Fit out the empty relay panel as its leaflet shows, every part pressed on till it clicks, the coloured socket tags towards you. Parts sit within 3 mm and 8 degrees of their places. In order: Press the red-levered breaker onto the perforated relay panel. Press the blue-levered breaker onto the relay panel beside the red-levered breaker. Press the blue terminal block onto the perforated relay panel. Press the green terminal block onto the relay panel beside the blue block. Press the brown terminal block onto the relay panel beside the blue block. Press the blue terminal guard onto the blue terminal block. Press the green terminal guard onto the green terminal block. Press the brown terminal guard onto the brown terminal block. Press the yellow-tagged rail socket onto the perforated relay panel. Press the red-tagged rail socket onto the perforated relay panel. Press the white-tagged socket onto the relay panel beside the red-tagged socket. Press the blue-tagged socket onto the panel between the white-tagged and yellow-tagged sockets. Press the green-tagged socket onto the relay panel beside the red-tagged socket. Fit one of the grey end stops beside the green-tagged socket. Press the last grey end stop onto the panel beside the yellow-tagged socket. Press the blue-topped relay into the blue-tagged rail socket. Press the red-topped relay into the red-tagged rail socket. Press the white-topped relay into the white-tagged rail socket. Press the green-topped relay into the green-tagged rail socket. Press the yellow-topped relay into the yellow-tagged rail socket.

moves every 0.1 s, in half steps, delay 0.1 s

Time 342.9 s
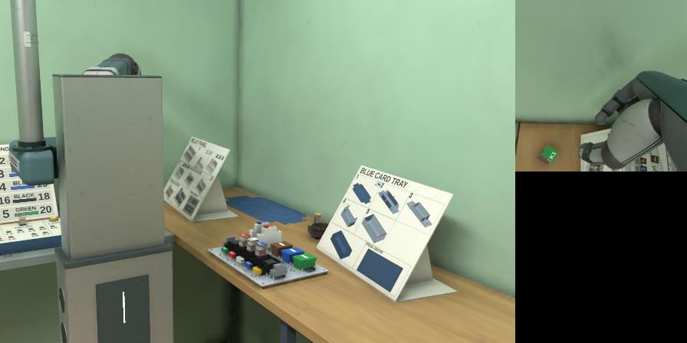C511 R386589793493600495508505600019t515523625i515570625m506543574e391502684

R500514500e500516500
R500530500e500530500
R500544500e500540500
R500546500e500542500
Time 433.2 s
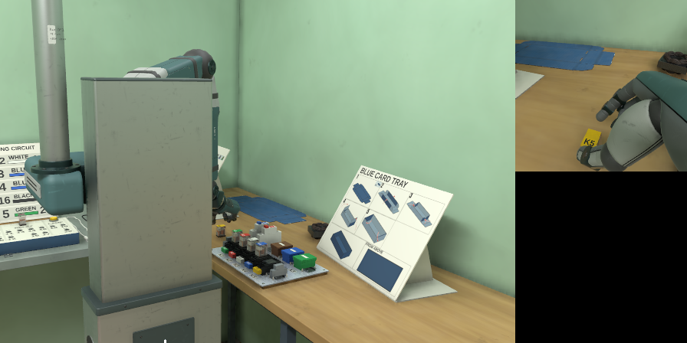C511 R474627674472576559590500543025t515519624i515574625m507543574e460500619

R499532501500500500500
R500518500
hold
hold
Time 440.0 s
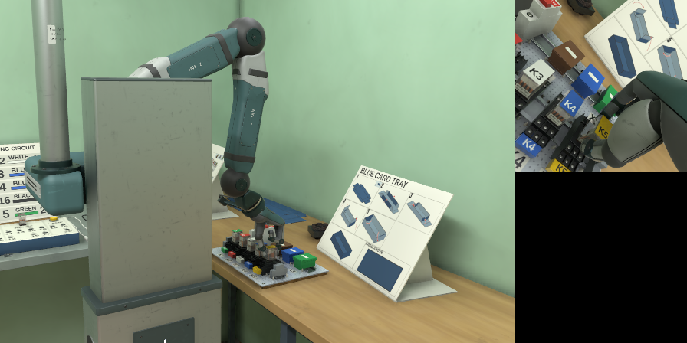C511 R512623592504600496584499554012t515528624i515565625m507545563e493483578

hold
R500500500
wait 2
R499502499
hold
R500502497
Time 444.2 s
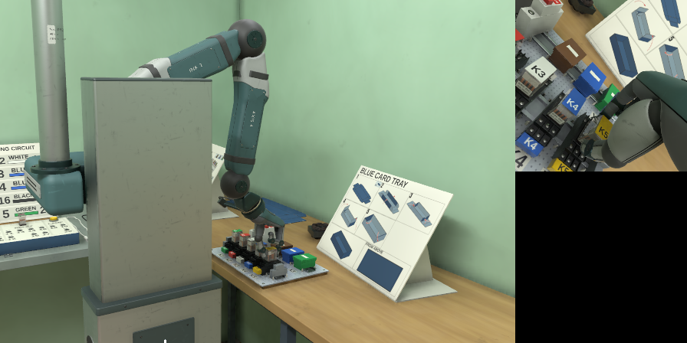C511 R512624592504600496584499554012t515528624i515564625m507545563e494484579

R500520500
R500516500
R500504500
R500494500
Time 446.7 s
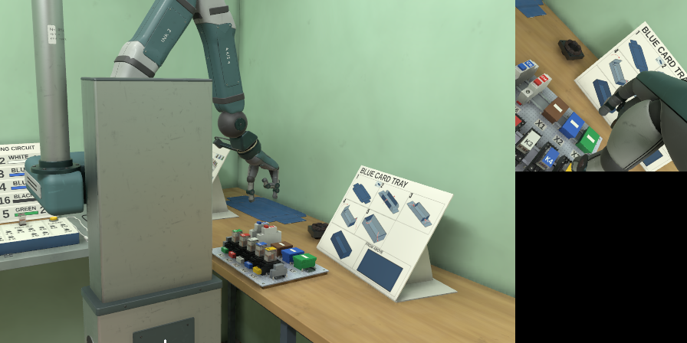C511 R507587603500600500582500557042t515507624i515585626m506543574e463450568

hold
hold
hold
hold
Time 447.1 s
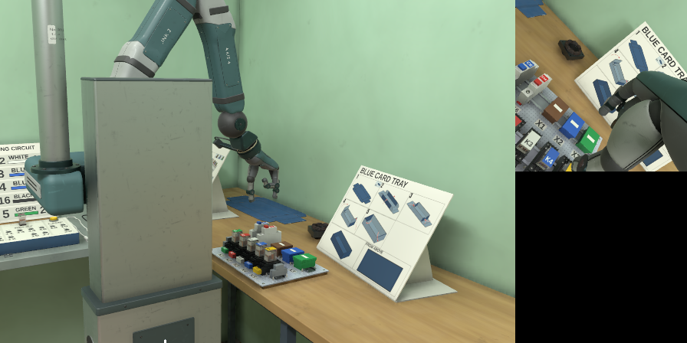C511 R507587603500600500582500557042t515507624i515585626m506543574e463450568

hold
hold
hold
hold
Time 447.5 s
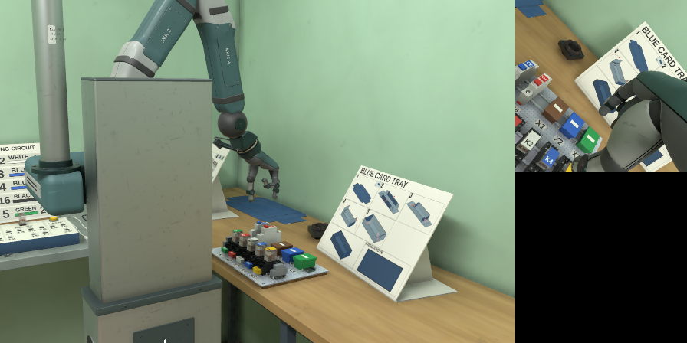C511 R507587603500600500582500557042t515507624i515585626m506543574e463450568

done
